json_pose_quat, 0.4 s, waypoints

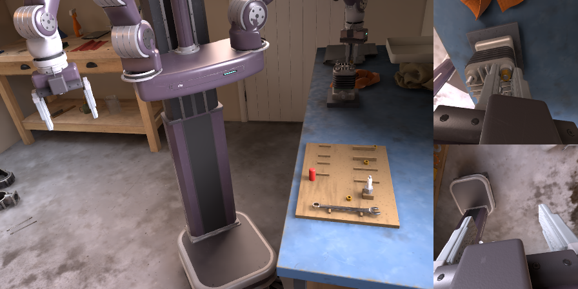R 300 -405 366, 0 0 -100, 0 -100 0, 94. L -1 678 175, 0 0 -100, 87 49 0, 20. Base. Camera 1156 -324 706, -82 26 -51, 37 92 -13
{"right": {"position": [0.300, -0.405, 0.366], "rotation": [0.000, -1.000, 0.000, 0.001], "gripper": 0.094}, "left": {"position": [-0.001, 0.678, 0.175], "rotation": [0.001, -0.505, -0.863, 0.001], "gripper": 0.020}, "base": [0.000, 0.000, 0.000]}

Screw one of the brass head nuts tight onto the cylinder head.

{"right": {"position": [0.301, -0.406, 0.365]}, "left": {"position": [-0.001, 0.677, 0.174], "rotation": [-0.001, -0.052, -0.999, 0.000]}}
